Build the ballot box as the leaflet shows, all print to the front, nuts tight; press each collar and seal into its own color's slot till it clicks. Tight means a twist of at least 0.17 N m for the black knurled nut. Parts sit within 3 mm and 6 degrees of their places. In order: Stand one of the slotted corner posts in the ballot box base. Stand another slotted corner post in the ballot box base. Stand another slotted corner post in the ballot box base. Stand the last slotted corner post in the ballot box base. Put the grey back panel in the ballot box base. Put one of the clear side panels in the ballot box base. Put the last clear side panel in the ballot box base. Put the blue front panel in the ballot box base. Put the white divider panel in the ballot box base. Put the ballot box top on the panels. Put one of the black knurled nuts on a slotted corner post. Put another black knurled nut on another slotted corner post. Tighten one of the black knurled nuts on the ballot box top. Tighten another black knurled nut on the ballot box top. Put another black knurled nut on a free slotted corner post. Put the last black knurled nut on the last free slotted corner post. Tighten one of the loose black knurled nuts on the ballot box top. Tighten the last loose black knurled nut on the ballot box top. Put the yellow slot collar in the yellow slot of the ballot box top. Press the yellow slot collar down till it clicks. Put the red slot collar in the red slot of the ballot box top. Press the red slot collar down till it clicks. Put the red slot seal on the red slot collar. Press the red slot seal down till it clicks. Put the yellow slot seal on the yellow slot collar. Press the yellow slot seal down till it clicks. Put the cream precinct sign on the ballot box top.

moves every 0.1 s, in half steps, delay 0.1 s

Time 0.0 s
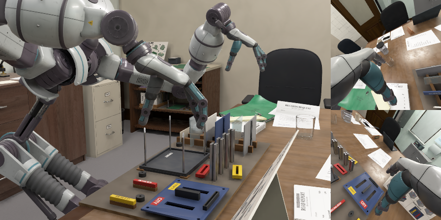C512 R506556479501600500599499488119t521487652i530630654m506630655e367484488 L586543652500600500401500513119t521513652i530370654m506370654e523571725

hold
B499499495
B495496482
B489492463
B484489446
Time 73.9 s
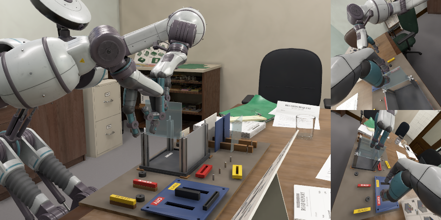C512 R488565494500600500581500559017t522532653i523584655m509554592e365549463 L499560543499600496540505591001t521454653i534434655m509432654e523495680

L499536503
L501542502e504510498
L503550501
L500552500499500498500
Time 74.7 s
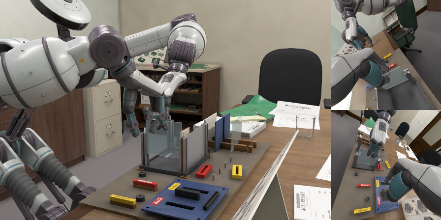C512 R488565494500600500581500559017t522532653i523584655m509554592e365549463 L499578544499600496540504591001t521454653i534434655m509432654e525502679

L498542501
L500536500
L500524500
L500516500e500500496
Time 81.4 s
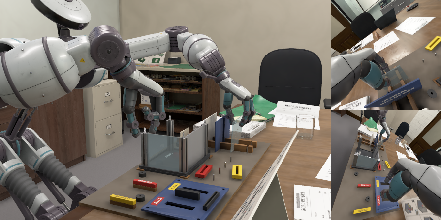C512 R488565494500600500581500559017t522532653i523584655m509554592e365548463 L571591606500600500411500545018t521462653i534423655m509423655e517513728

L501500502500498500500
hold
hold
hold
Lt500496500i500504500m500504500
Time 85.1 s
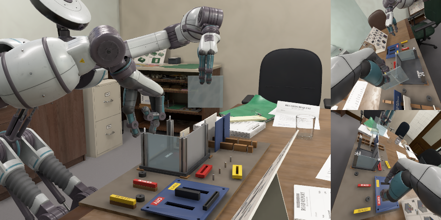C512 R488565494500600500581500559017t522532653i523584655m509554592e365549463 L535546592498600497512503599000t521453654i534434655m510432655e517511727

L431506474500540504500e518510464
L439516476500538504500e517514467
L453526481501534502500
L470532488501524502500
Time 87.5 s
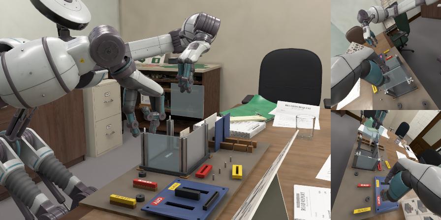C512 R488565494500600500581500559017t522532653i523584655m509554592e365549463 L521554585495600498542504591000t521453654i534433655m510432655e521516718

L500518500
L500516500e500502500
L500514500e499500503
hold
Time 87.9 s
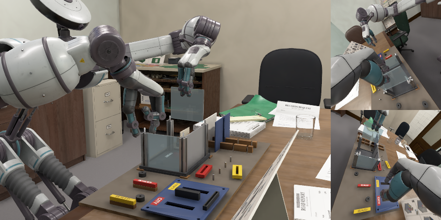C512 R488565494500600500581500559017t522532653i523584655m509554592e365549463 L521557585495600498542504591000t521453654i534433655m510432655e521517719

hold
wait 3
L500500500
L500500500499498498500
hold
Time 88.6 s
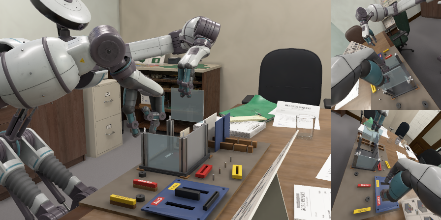C512 R488565494500600500581500559017t522532653i523584655m509554592e365549463 L521558585495600498542504591000t521453654i534433655m510432655e521517719

hold
hold
hold
hold
hold
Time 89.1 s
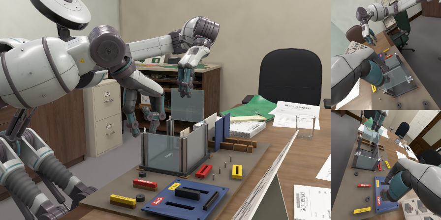C512 R488565494500600500581500559017t522532653i523584655m509554592e365549463 L521558585495600498541504591000t521453654i534433655m510432655e521517719

hold
L500500500501500502500
hold
L502502499501502502500
L502504499
L502504499
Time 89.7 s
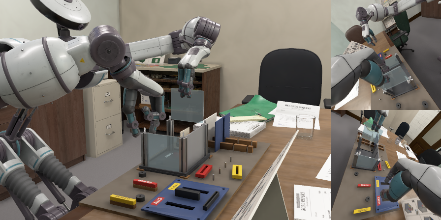C512 R488565494500600500581500559017t522532653i523584655m509554592e365549463 L521558585494600498542504591000t521453654i534433655m510432655e522518719

L504504498
L504504500
L502506499
L496508502
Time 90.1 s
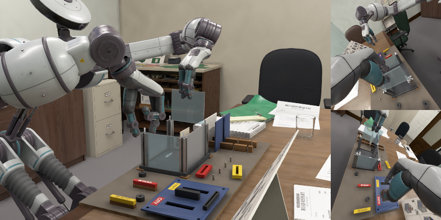C512 R488565494500600500581500559017t522532653i523584655m509554592e365549463 L522559585494600498542504591000t521453654i534433655m510432655e522518718

L495506503499500498500
hold
L498500501
hold
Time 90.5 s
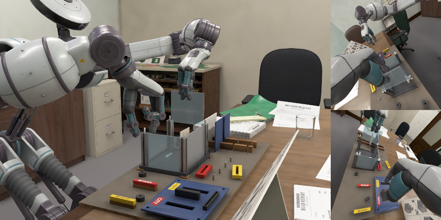C512 R488565494500600500581500559017t522532653i523584655m509554592e365549463 L521560585495600498542504591000t521453654i534433655m510432655e521518719

hold
hold
L499510503499500498500
L497524504498500496500
L497536504e498510510
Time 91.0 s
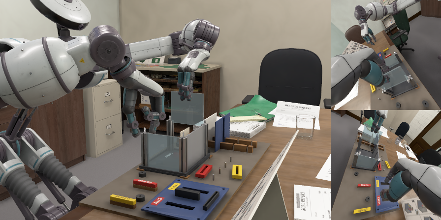C512 R488565494500600500581500559017t522532653i523584655m509554592e365549463 L521562586496600497542504591000t521453654i534433655m510432655e521520720

L499542503e499512507
L501548502e501516502
L501556502e502524504
L500558500e502524504
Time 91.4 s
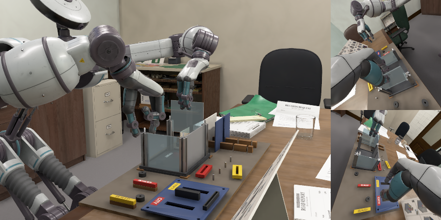C512 R488565494500600500581500559017t522532653i523584655m509554592e365548463 L521572586496600497542504591000t521453654i535433655m510432655e521523721

L500556500e501522506
L500552500e502520499
L500550500e502520499
L500542500e501514502
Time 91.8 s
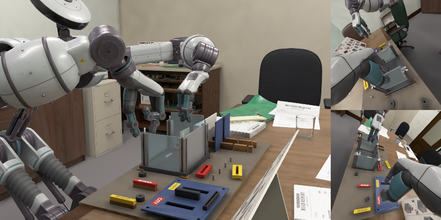C512 R488565494500600500581500559017t522532653i523584655m509554592e365548463 L521583586496600497542504591000t521453654i535433655m510432655e522527721

L500534500
L500524500
L500514500
L500506500
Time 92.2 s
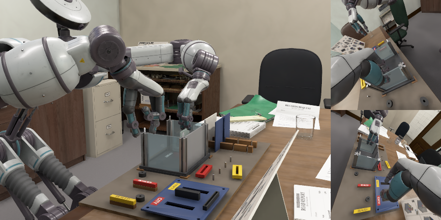C512 R488565494500600500581500559017t522532653i523584655m509554592e365549463 L521588586496600497542504591000t521453654i535433655m510432655e522529721

L501502502
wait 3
Lt501497499i500502499m500502499
Lt500501500i500501500m500501500
Li500499500m500499500
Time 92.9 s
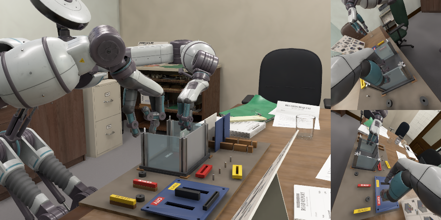C512 R488565494500600500581500559017t522532653i523584655m509554592e365549463 L521588586497600497542504591001t522454654i535433655m510432655e522529721

hold
Lt500501500i500498500m500498500
Li500498500m500498500
Lt500505500i500494500m500495500
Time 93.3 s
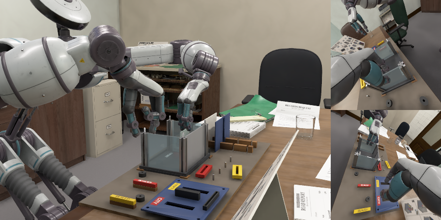C512 R488565494500600500581500559017t522532653i523584655m509554592e365549463 L521589586497600497542504591004t521456654i535431656m510430655e522529721

Lt500507500i499490500m500493500
Li499492499m500493499
Lt500503499
Lm499498500
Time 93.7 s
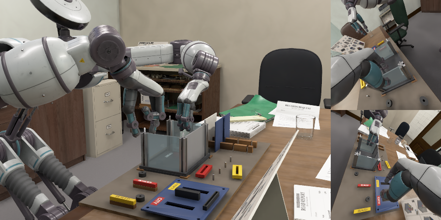C512 R488565494500600500581500559017t522532653i523584655m509554592e365549463 L521589586497600497542504591019t521462654i534423655m510423654e522529721

hold
hold
Lt500499500
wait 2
L500486500
L500470500
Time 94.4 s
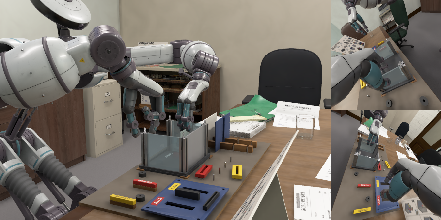C512 R488565494500600500581500559017t522532653i523584655m509554592e365549463 L521588586496600497542504591018t521461653i534422654m509422655e522529721

L500456500500498500500
L500452500500494500500
L505454502500484500500e492470515
L511464508500472500500
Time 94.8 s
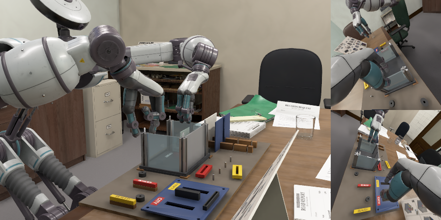C512 R488565494500600500581500559017t522532653i523584655m509554592e365549463 L521579586497600497537504593018t521461653i534422654m509422655e521525722

L521474516502464499500
L527480523502462499500
L533488526500460500500
L533494526499460498500e479480535
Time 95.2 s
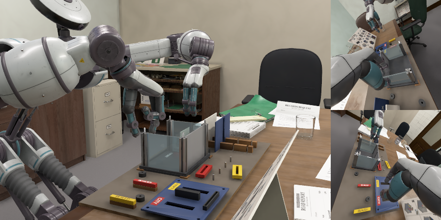C512 R488565494500600500581500559017t522532653i523584655m509554592e365549463 L526574590498600497512503599018t521461653i534422654m509422655e518521729

L535500525501460497500
L535500525501460497500
L535506525500460500500
L537506524500460500500
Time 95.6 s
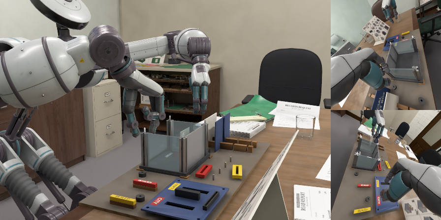C512 R488565494500600500581500559017t522532653i523584655m509554592e365548463 L533575595499600497483503599018t521461653i534422654m509422655e514519735

L535508525502460499500
L533508526502460499500e487490520
L533508526502460499500
L535508525502460499500
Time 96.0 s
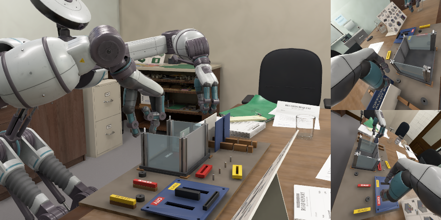C512 R488565494500600500581500559017t522532653i523584655m509554592e365549463 L540577601499600498456502590018t521461653i534422654m509422655e512517739

L535508525502460499500
L535508525502460499500
L535508525502460499500
L535508525502462499500e499494498
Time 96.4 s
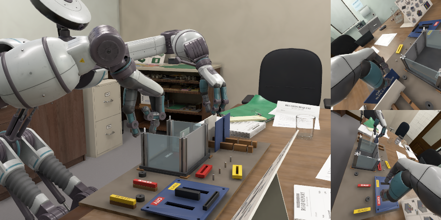C512 R488565494500600500581500559017t522532653i523584655m509554592e365549463 L548578606499600498433501574018t521461653i534422654m509422655e511518740

L535510525502462499500e500490496
L534508523502462499500
L528508522502466499500
L524506517502472499500
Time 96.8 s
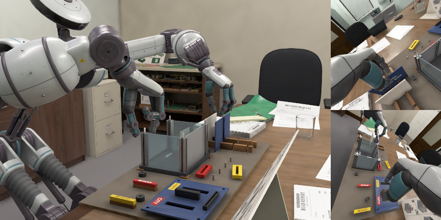C512 R488565494500600500581500559017t522532653i523584655m509554592e365549463 L554580611499600499416500554018t521461653i534422654m509422655e511517740

L517506512502480499500
L510504506502488499500
hold
L501500502502498499500
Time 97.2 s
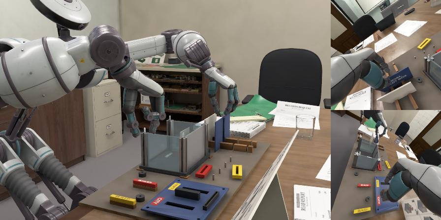C512 R488565494500600500581500559017t522532653i523584655m509554592e365549463 L557581613500600499411500545018t521461653i534422654m509422655e511517739

hold
hold
hold
L502506499501500502500
L506514499
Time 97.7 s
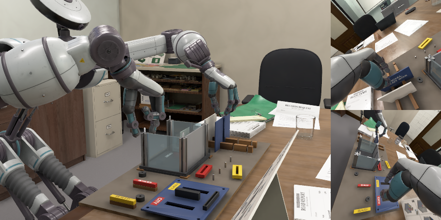C512 R488565494500600500581500559017t522532653i523584655m509554592e365549463 L557581613500600500411500545018t521461653i534422654m509422655e512517739

L506524499
L502528499
L500532500
L500534500e503506496
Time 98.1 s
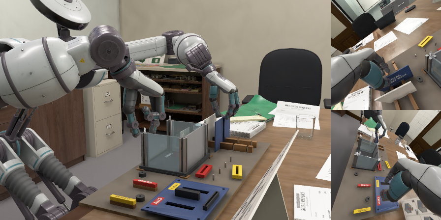C512 R488565494500600500581500559017t522532653i523584655m509554592e365549463 L558586613499600500411499545018t521461653i534422654m509422655e512519738

L500528500
L500518500
hold
hold
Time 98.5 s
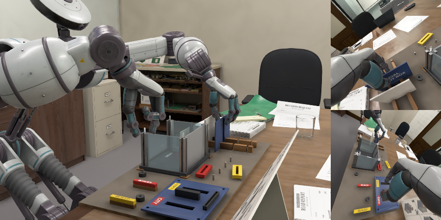C512 R488565494500600500581500559017t522532653i523584655m509554592e365549463 L558591613499600500411499545018t521461653i534422654m509422655e513520738

L500500500
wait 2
Lt500498500i500503500m500504500
Lt500496500i500504500m500505500
Li500504500m500505500
